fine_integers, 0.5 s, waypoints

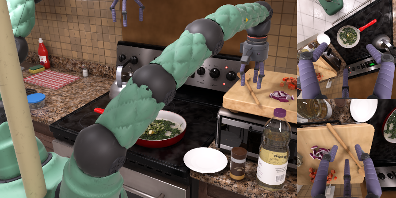R 683 -336 312, 0 0 -100, -48 88 0, 52. L 556 105 514, 0 0 -100, 0 100 0, 102. Camera -412 -611 758, 76 50 -42, 53 -84 -4
68319,-33641,31202,7726,-30432,-51,5179,55558,10464,51364,-5,-31396,-16,10200

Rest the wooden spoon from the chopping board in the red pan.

68243,-33356,31204,7728,-30430,-36,5179,55564,10471,51359,-3,-31406,-7,10200
